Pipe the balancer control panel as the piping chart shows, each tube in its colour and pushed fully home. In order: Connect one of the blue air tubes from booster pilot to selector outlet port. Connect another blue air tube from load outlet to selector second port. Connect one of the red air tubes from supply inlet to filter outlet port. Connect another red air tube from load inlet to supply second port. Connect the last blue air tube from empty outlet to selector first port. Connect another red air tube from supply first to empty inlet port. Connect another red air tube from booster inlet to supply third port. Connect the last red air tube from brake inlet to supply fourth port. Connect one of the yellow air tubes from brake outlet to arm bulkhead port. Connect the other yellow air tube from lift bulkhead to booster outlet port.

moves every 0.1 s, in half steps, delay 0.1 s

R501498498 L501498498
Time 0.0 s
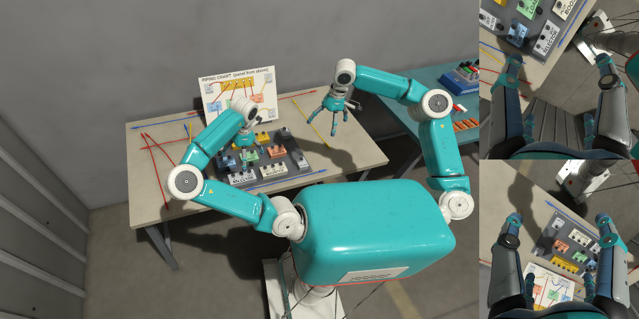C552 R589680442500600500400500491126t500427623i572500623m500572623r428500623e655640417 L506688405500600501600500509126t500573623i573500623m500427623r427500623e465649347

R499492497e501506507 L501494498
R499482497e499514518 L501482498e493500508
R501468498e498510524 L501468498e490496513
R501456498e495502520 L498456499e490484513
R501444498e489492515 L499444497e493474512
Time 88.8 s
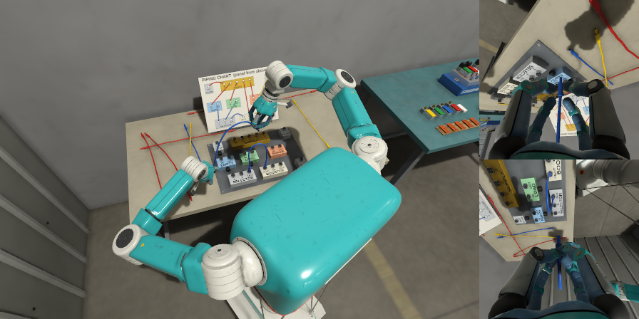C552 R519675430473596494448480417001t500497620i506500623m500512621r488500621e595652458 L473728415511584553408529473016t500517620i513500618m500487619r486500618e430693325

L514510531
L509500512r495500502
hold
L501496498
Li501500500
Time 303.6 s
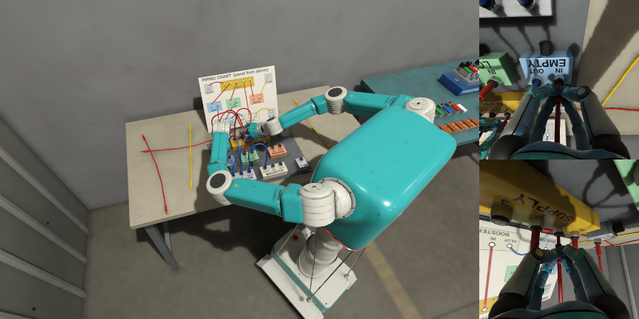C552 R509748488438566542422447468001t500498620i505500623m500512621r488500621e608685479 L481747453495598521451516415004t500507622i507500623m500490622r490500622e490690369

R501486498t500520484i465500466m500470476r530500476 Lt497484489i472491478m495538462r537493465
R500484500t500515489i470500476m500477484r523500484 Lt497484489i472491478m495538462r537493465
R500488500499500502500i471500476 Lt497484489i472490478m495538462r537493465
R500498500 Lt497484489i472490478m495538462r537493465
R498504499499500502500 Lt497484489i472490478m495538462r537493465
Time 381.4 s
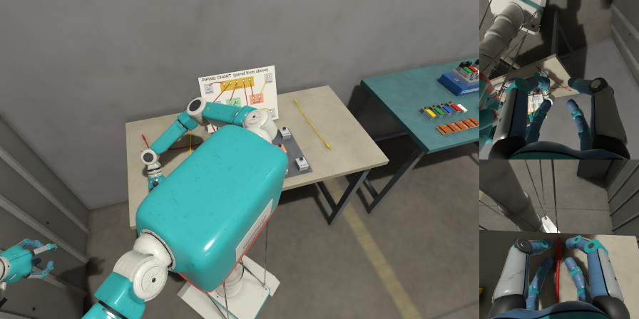C552 R421762391523573435416549525032t500477624i523500623m500523623r477500623e463688457 L370684311510585552420538454040t500527623i527500623m500473623r473500623e405656226

R502522496
R504514499
Rm500505502r494500502
R504510499m500507503r492500503
Rm500509504r491500504
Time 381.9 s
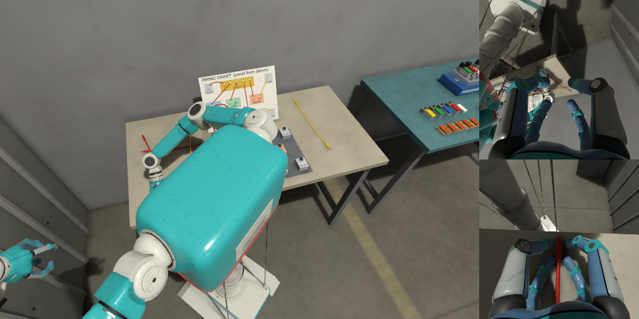C552 R421764391522573435416548525028t500477624i523500623m500518621r482500621e463689456 L370684311510585552420538454040t500527623i527500623m500473623r473500623e405656226

Rt500505500i496500500m500503503r497500503
Rt500506500i495500500m500500503r499500503
Rt500506500i495500500m500500502r500500502
Rt500506500i495500500m500499502r501500502
Rt500506500i495500500m500504502r495500502
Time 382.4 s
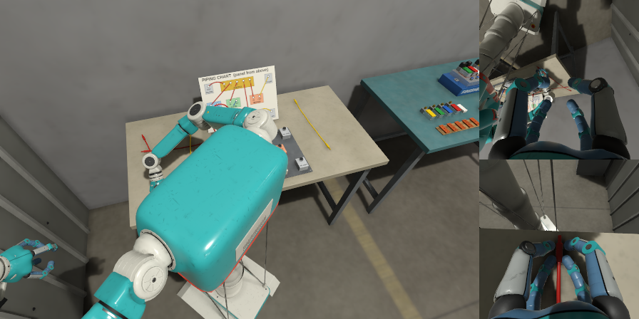C552 R421764391522573435416548526017t500484624i518500623m500515621r486500621e463689456 L370684311510585552420538454040t500527623i527500623m500473623r473500623e405656226

Rt500506500i495500500
Rt500506500i495500500
Rt500506500i494500500
Rt500506499i494500500m500505502
Rt500506499i494500499
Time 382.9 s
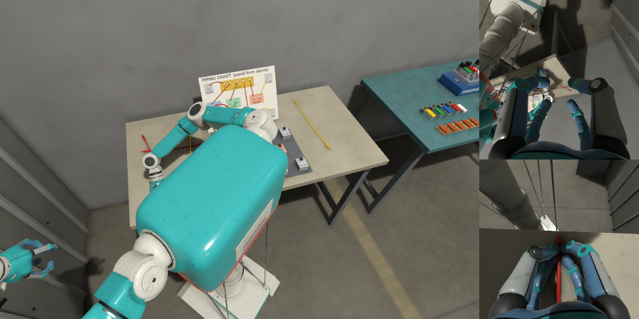C552 R421764391522573435416548526008t500493624i511500624m500514621r486500621e463689456 L370684311510585552420538454040t500527623i527500623m500473623r473500623e405656226

Ri494500499
Rt500500499i494500499
Rt500502499m500504502r496500502
Rt500512493i483500489m500489495r511500495
Rt500523484i470500475m500475484r524500484
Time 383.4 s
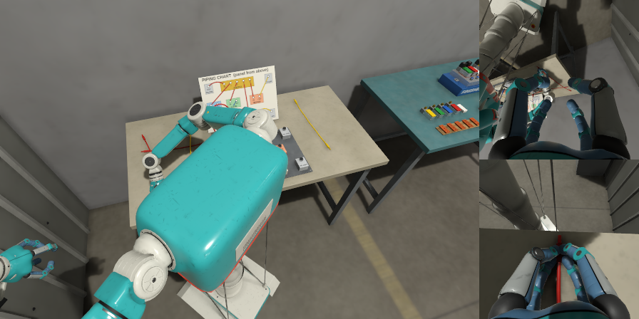C552 R421764391522573435416548525006t500495623i507500624m500514621r486500621e463689456 L370684311510585552420538454040t500527623i527500623m500473623r473500623e405656226

Rt500528476i463500462m500467473r533500473
Ri464500463r531500475
Rt500526478i464500464m500469474
hold
R503504500502500499500
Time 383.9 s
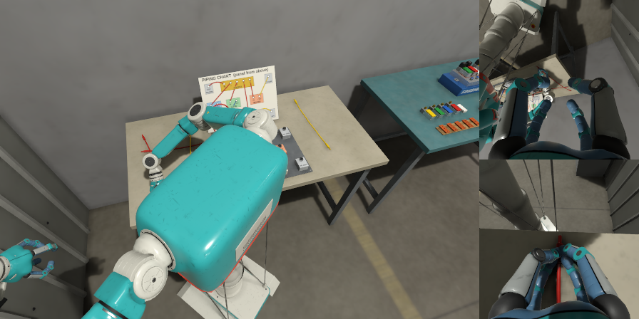C552 R421764391522572434416549525001t500498622i506500623m500513620r488500620e464690456 L370684311510585552420538454040t500527623i527500623m500473623r473500623e405656226

hold
hold
hold
hold
hold
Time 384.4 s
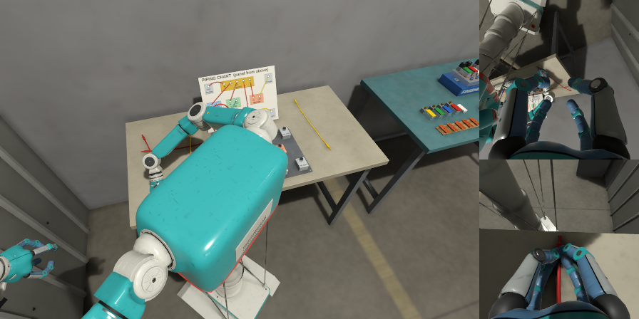C552 R421764391522572434417549525001t500498621i506500623m500513620r488500620e463690456 L370684311510585552420538454040t500527623i527500623m500473623r473500623e405656226

hold
hold
hold
Le496518501
Le491536501
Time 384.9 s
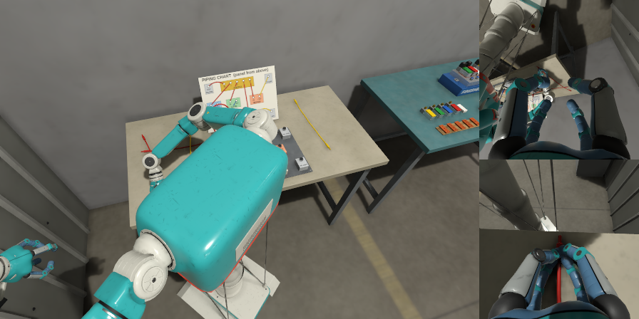C552 R421764391522572434417549525001t500498621i506500623m500513620r488500620e463690456 L370684311510585552420538454040t500527623i527500623m500473623r473500623e405657226

Le488544504
Le487542509
L502498499e487546509
Le485548513
Le483552517
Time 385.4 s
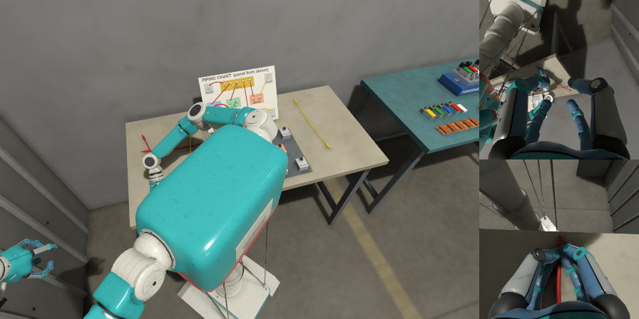C552 R421764391523572434417549525001t500498621i506500623m500513621r488500620e463690456 L370684310510585552420538454040t500527623i527500623m500473623r473500623e401669228

Le482550520
R503500500r530500474 L501498504e480546524
R504476502e494474509 L498498526e474518523
R503444505506494501500 L494500551
R502410520512480506500t500522482i467500469m500471477r528500478 L492500576e455472529
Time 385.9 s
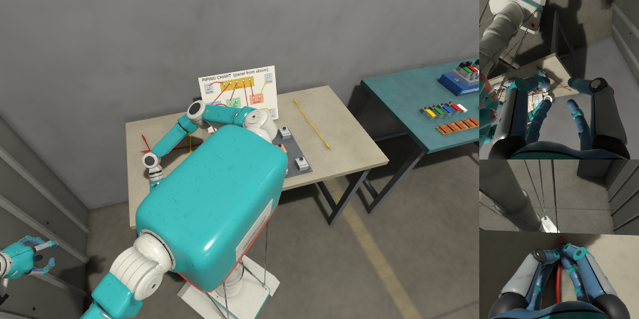C552 R421759391523573436416548525001t500499621i506500623m500513621r488500620e462684458 L369684316510585552420538454040t500527623i527500623m500473623r473500623e395675234

R504392537519464509500t500517487i473500477m500477484r521500485 L493498591e442470546
R506390547522452511500t500518486i471500475m500475483r523500483 L496498598503500500500
R506392550525448514500t500521483i468500471m500472479r526500480 L500498600
R507396551524448517500t500523481i466500467m500469475r529500476 L507500600
R508396550522448521500t500524479i464500464m500468473r530500474e502402503 L514498600503498500500
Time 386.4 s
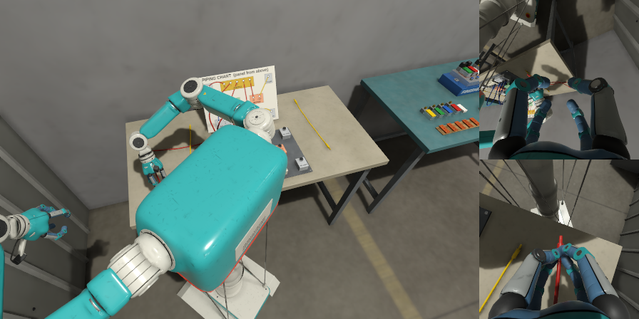C552 R422732404534587465406535496001t500499621i506500623m500513621r488500620e460659461 L368685342510584553420538455040t500527623i527500623m500473623r473500623e378670250

R509396548521446522500e515404507 L520500598
R508394546519446523500t500522482i467500469m500470477r528500478e523410508 L526500596
R510394542516448526500t500518487i471500476m500475483r523500484e532416511 L532500595
R509392538511448526500t500517488i473500478m500477485r521500485e539422514 L538498593
R509390533510448528500e546432517 L544498591
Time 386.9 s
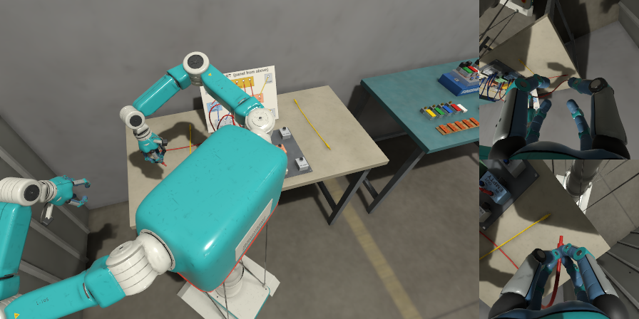C552 R424704417522597493413517455001t500499621i507500623m500513621r488500621e467635464 L375685368510584553420539454040t500527623i527500623m500473623r473500623e367674275

R507388531508448529500m500476484e553440519 L548498589503500500500
R507390531503448529500i472500477e562446522 L551506584
R507388531501448529500e567454526 L555516579
R507390531498448528500e570466527 L546540563501498502500
R507390531496448529500 L534568545
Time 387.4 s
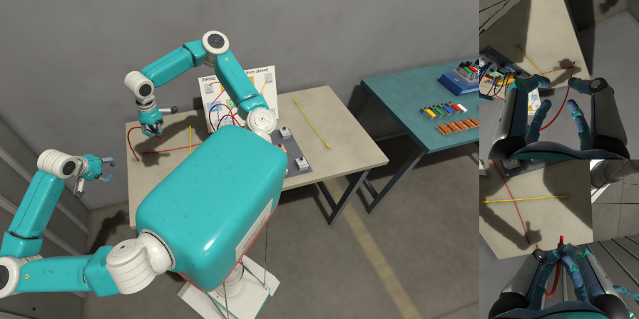C552 R425675426495600500442498419000t500499621i507500623m500513621r488500621e484621470 L388690390510583554420539454040t500527623i527500623m500473623r473500623e364677298

R507388531493448529500 L519588521501500502500
R506392530490450527500 L509590506
R504418524489460520500t500518486i471500475m500475482r523500483 L504570499
R504448517494474512500t500516487i472500477m500476483r521500485 L502544499
R503476508 L500520497
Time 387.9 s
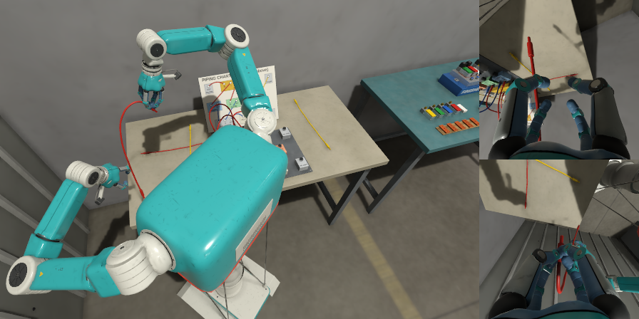C552 R426651433477597487479483404001t500499621i507500623m500513621r489500620e497620476 L391710393510583555420539454040t500527623i527500623m500473623r473500623e367689297

R502492499500498503500
Rt500516488
hold
hold
hold
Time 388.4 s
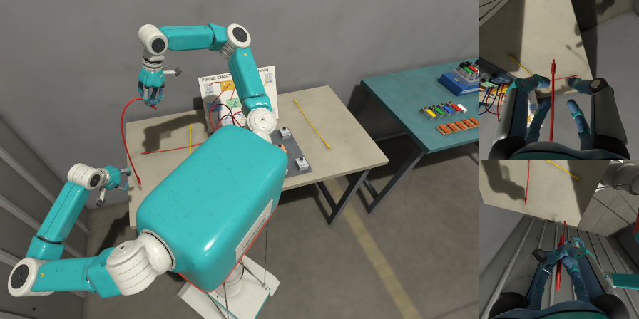C552 R426651433476596487480482404000t500500621i507500623m500513621r489500620e497620476 L391711393509583555420539454040t500527623i527500623m500473623r473500623e368689297

hold
hold
hold
hold
hold
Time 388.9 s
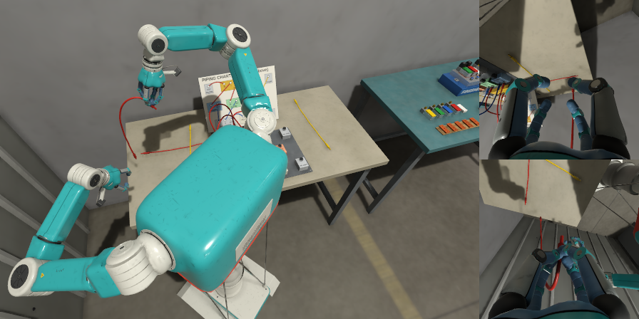C552 R426651433476596487480482404000t500500621i507500623m500513621r489500620e497620476 L391710393509583555420539454040t500527623i527500623m500473623r473500623e368689297

hold
hold
hold
hold
hold
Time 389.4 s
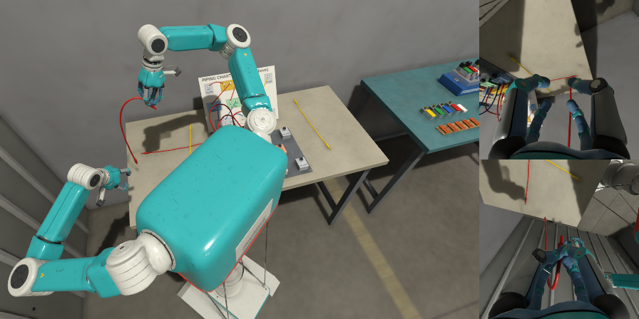C552 R426651433476596487480482404000t500500621i507500623m500513621r489500620e497620476 L391710393509583555420539454040t500527623i527500623m500473623r473500623e368689297

hold
hold
hold
hold
hold
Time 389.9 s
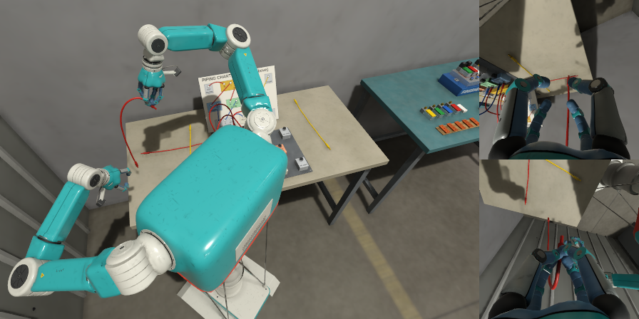C552 R426651433476596487480482404000t500500621i507500623m500513621r489500620e497620476 L391710393509583555420539454040t500527623i527500623m500473623r473500623e368689297

Rr521501485
Rm501476483r521501485
Rm501476483r521501485
Rm501476483r521501485
Rm501476483r521501485
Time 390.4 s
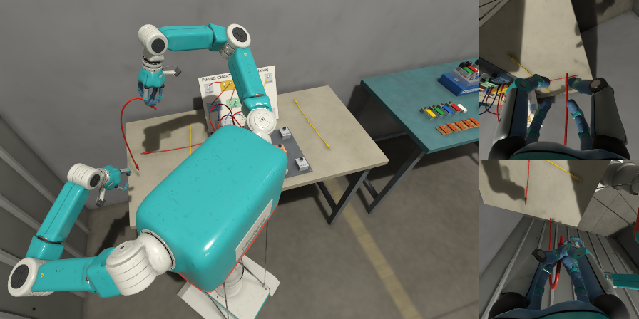C552 R426651433476596487480482404000t500500621i507500623m500513621r489500620e497620476 L391710393509583555420539454040t500527623i527500623m500473623r473500623e368689297

Rm501476483r521501485
Rm501476483r521501485
Rm501476483r521501485
Rm501476483r521501485
Rm501476483r521501485
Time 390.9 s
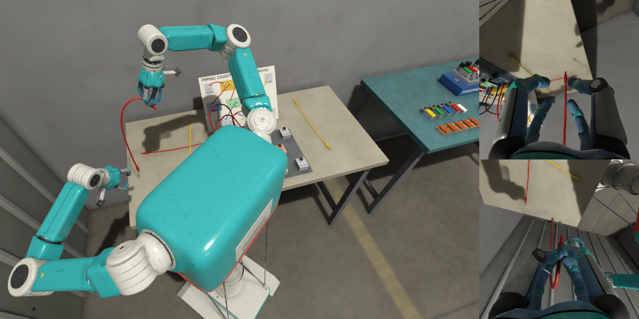C552 R426651433476596487480482404000t500500621i507500623m500513621r489500620e497620476 L391710393509583555420539454040t500527623i527500623m500473623r473500623e368689297

Rm501476483r521501485
Rm501476483r521501486
Rm501476483r521501486
Rm501476483r521501486
Rm501476483r521501486
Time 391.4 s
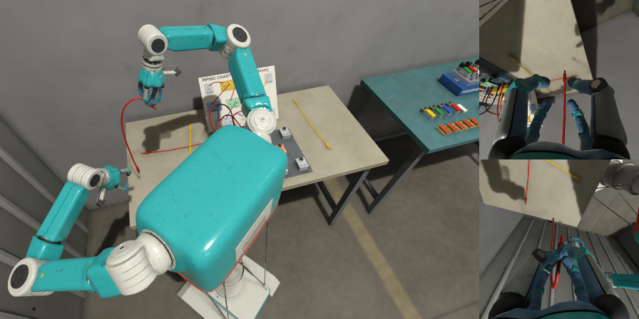C552 R426651433476596487480482404000t500500621i507500623m500513621r489500621e497620476 L391710393509583555420539454040t500527623i527500623m500473623r473500623e368689297

Rm501476483r521501486
Rm501476483r521501486
Rm501476483r521501486
Rm501476483r521501486
Rm501476483r521501486
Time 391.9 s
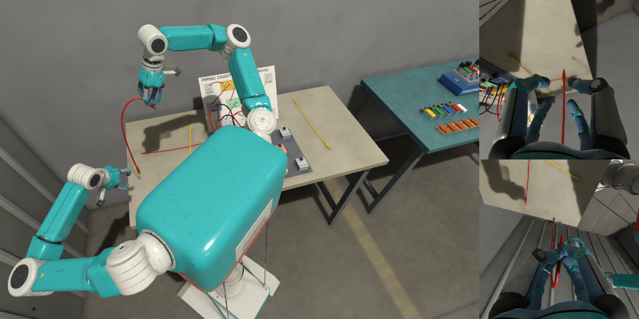C552 R426651433476596487480482404000t500500621i507500623m500513621r489500621e497620476 L391710393509583555420539454040t500527623i527500623m500473623r473500623e368689297

Rm501476483r521501486
Rm501476483r521501486
Rm501476483r521501486
Rm501476483r521501486
Rm501476483r521501486
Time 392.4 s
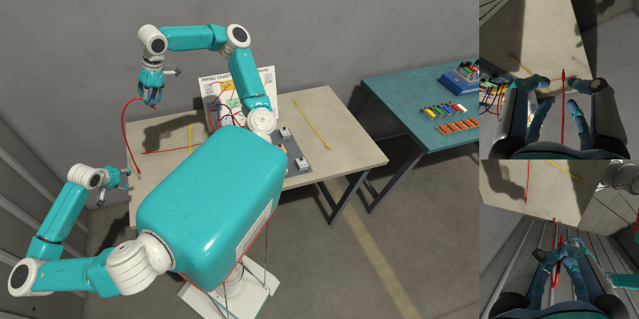C552 R426651433476596487480482404000t500500621i507500623m500513621r489500621e497620476 L391710393509583555420539454040t500527623i527500623m500473623r473500623e368689297

Rm501476483r521501486
Rm501476483r521501486
Rm501476483r521501486
Rm501476483r521501486
Rm501476483r521501486
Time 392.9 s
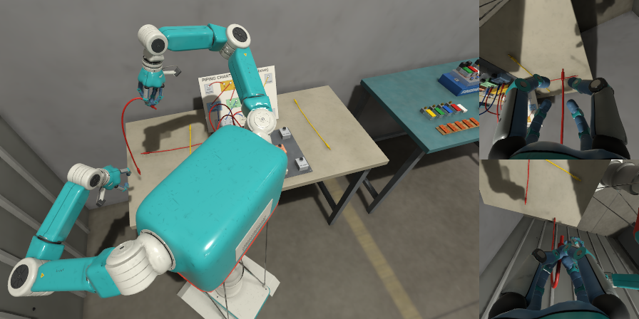C552 R426651433476596487480482404000t500500621i507500623m500513621r489500621e497620476 L391710393509583555420539454040t500527623i527500623m500473623r473500623e368689297

Rm501476483r521501486
Rm501476483r521501486
Rm501476483r521501486 L502508506t500499500m500501500r501500500
Rm501476483r521501486 L501524519501500502500t500492497i489500496m500511496r512500496
Rm501475483r521501486 L502544535504498502500t500497500i498500500m500502500r502500500
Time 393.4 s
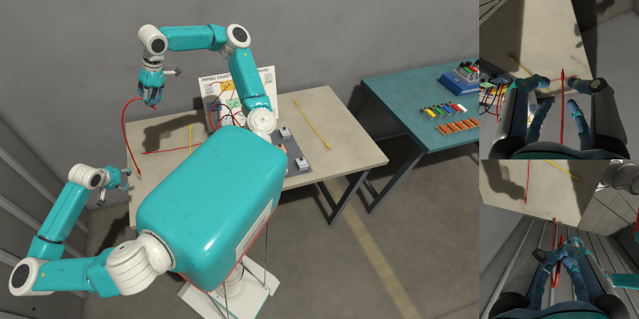C552 R426651433476596487480482404000t500500621i507500623m500513621r489500621e497620476 L390713395509583555420539454035t500525622i525500622m500476622r476500622e368690298

Rm501475483r520501486 L503558547504498502500t500494498i491500497m500509497r509500497
Rm501475483r520501486 L503566554502498503500t500485493i479500490m500521490r521500490
Rm501475483r520501486 L503564557503498505500t500499500i499500500m500502500r502500500
Rm501475483r520502486 L506558561503498505500t500506503i508500504m500492504r491500504
Rm501475483r520502486 L509548569502498503500t500510505
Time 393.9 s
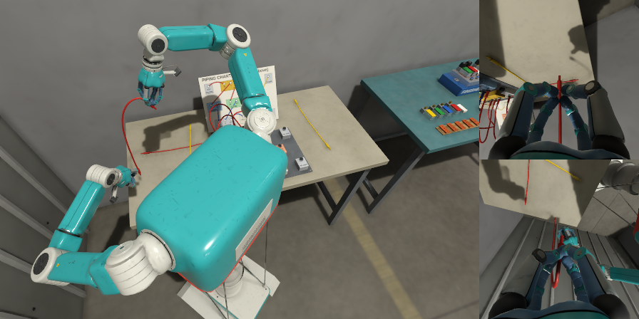C552 R426651433476596487480482404000t500500621i507500623m500513621r489500621e497620476 L391730410506582557420538454020t500518621i516500620m500485620r485500620e374699309

Rm501475483r520502486 L510532564
Rm502475483r520502486 L509514545501500502500m500496501
R502496499m502475483r520502486 L506502523
Rm502475483r520502486
Rm502475483r520502486
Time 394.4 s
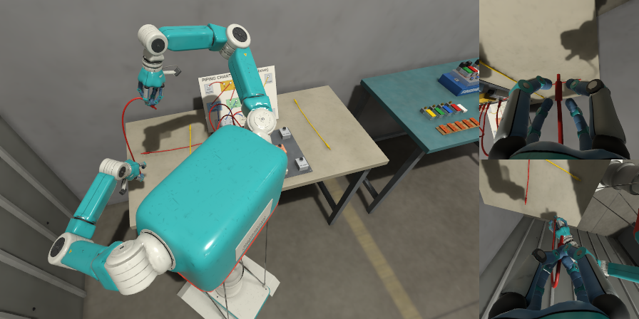C552 R426651433476596487480482404000t500500621i507500623m500513621r489500621e497620476 L393735420505581558420538454033t500523623i523500623m500476623r477500623e377701318

Rm502475482r520502486
Rm502475482r520502486
Rm502475482r520502486
Rm502475482r520502486
Rm502475482r520502486
Rm502475482r520502486 L500498500
Rm502475482r520502486
Rm502475482r520502486
Rm502475482r520502486 Lt500498500i499500500m500501500r501500500
Rm502475482r520502486 L502496496t500495500i496500500m500505500r505500500
Rm502475482r520502486 L504498492t500495500
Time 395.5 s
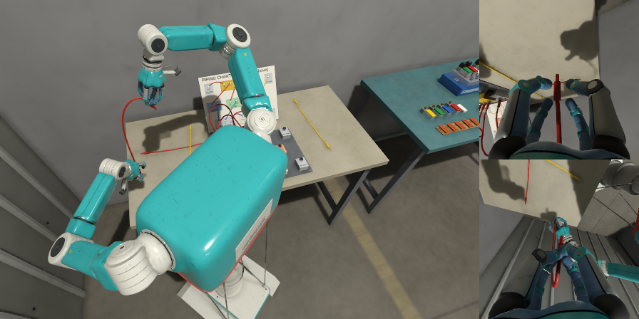C552 R426651433476596487480482404000t500500621i507500623m500513621r489500621e497620476 L392735420505581558420538454030t500521623i522500623m500477623r478500623e377701318

Rm502475482r520502486 L503498490t500495500i496500500m500505500r505500500
Rm502475482r520502486 Lt500495500i496500500m500505500r505500500
Rm502475482r520502486 L502498499500500497500t500495500i496500500m500505500r505500500
Rm502475482r520502486 Lt500495500i496500500m500505500r505500500
Rm502475482r520502486 L502498499500500500500t500495500i495500500m500505500r505500500
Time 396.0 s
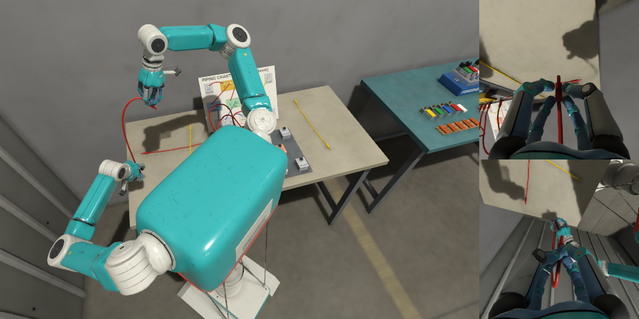C552 R426651433476596487480482404000t500500621i507500623m500513621r489500621e497620476 L393735419506581558420539454015t500513623i517500623m500485623r485500623e377701317

Rm502475482r520502486 Lt500495500i495500500m500505500r505500500
Rm502475482r520502486 Lt500495500i495500500m500505500r505500500
Rm502475482r520502486 Lt500499500i495500500m500501500r502500500
Rm502475482r520502486 Lt500500499i495500500r500500499
Rm502475482r520502486 Lt500497498i497500499m500504498r504500498
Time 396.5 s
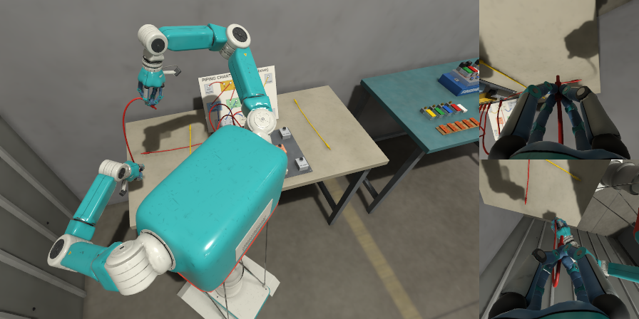C552 R426651433476596487480482404000t500500621i507500623m500513621r489500621e497620476 L393735419506581558420539454010t500510624i511500624m500486624r488500624e377701317

Rm502475482r520502486 Lt500485492i483500489m500522488r521500488
Rm502475482r520502486 Lt500477485i472500478m500533476r532500477
Rm502475482r520502486 Lt500479486m500531477r530500478
Rm502475482r520502486
Rm502475482r520502486 Lt500481487r528500479
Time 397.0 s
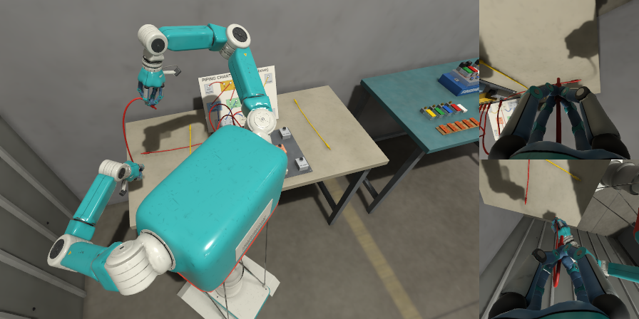C552 R426651433476596487480482404000t500500621i507500623m500513621r489500621e497620476 L393735419506581558420539454005t500506622i508500622m500488624r491500623e377701317

Rm502475482r520502486 Lm500531476
Rm502475482r520502486
Rm502475482r520502486
Rm502475482r520502486 L502496499
Rm502475482r520502486 L502480499
Rm502475482r520502486 L500454500
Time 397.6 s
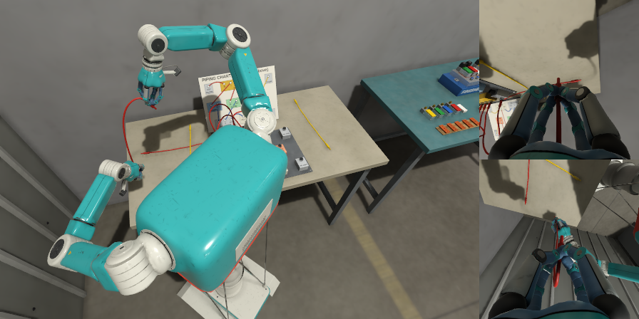C552 R426651433476596487480482404000t500500621i507500623m500513621r489500621e497620476 L393735419506581558420539454005t500506622i508500622m500488624r491500623e377701317

Rm502475482r520502486 L500428500
Rm502475482r520502486 L501408502
Rm502475482r520502486 L500400500
Rm502475482r520502486 L500398500
Rm502475482r520503486 L502414499
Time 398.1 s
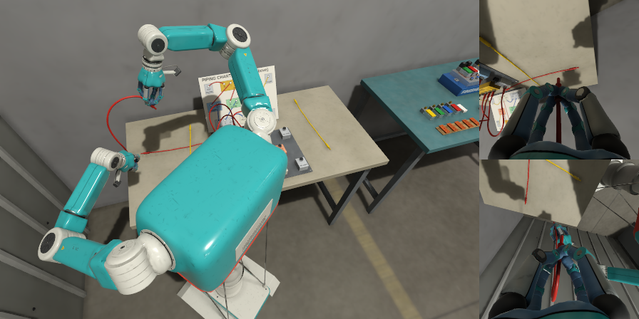C552 R426651433476596487480482404000t500500621i507500623m500513621r489500621e497620476 L393714419506581558420539454005t500506622i508500622m500488624r491500623e372689321

Rm502475482r520503486 L503438500
Rm502475482r520503486 L502464499
Rm502475482r520503486 L502484499t500482487i474499480r528499479
Rm502475482r520503486 Li474499480r528499479
Rm502475482r520503486 Li474499480r528499479
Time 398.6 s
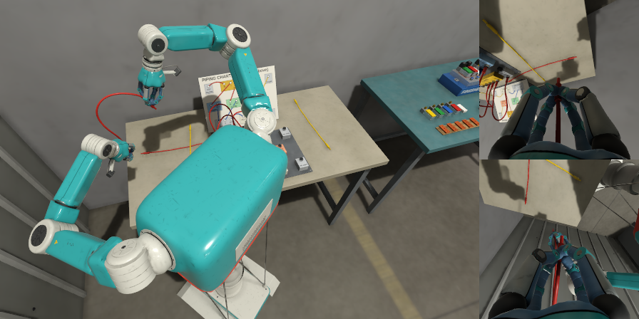C552 R426651433476596487480482404000t500500621i507500623m500513621r489500621e497620476 L393702419506581558420539454005t500506622i508500622m500488624r491500623e371685323

Rm503475482r520503486 Li474499480m499532475r528499479
Rm503475482r520503486 Li474499480m499532475r528499479 B496500496
Rm503475482r520503486 Li474499480m499532475r528499479 B487500488
Rm503475482r520503486 L505496497t500482488i474498480m499532475r528498479 B476500475
R513494493m503475482r520503486 L509494496i474498480m499532475r528498479 B465500463
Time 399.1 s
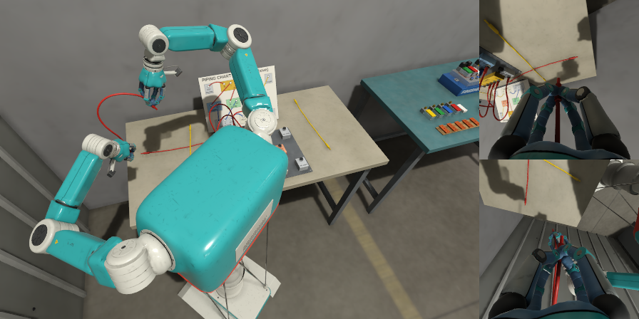C552 R429651432476596487478482404000t500500621i507500623m500513621r489500621e505620472 L396703419507581558419539456005t500506622i508500622m500488624r491500623e374685323

Rm503475482r520503486 Li474498480m499532475r528498479 B455500452
Rm503475482r520503486 L504496499i474498480m499532475r528498479 B447500441
Rm503475482r520503486 Li474498480m499532475r528498479 B440500431
R504496499m503475482r520503486 Li474498480m499532475r528498479 B436500423
Rm503475482r520503486 L503496497i474498480m499532475r528498479 B434499417
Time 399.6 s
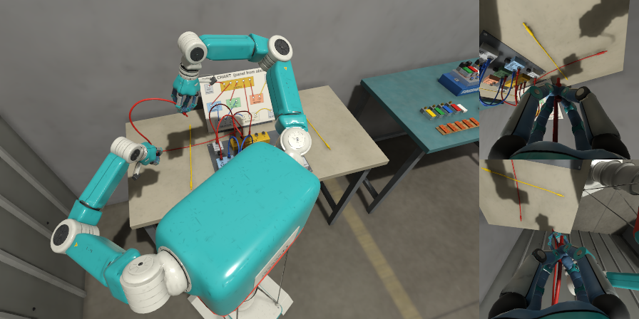C552 R463651421474596491464482408000t500500621i507500623m500513621r489500621e546620448 L429703413516581556413539469005t500507622i508500622m500488623r491500623e393685322

Rm503475482r520503486 Li474498480m499532475r528498479 B434499411
Rm503475482r520503486 L500498500i474498480m499532475r528498479 B436498410
Rm503475482r520503486 Li474498480m499532475r528498479 B440498413
Rm503475482r520503486 L500498500i474498480m499532475r528498479 B446496419
Rm503475482r520503487 Li474498480m499532475r528498479 B454495427
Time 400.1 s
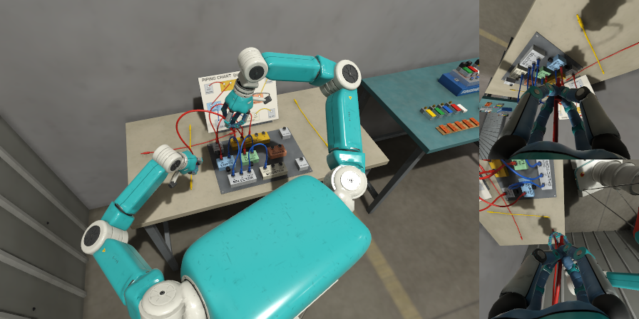C552 R503650402473596497446482418000t500500621i507500623m500513621r489500621e589620413 L468702402527581552409539487005t500506622i508500622m500488623r491500623e412685321

Rm503475482r520503487 Li474498480m499532475r528498479 B464494437
Rm503475482r520503487 L496500502i474498480m499532475r528498479 B475493447
R496500503m503475482r520503487 Li474497480m499532474r528497479 B487493459
Rm503475482r520503487 Li474497480m499532474r528497479 B499492468
R498500504m503475482r520503487 Li474497480m499532474r528497479 B513491469
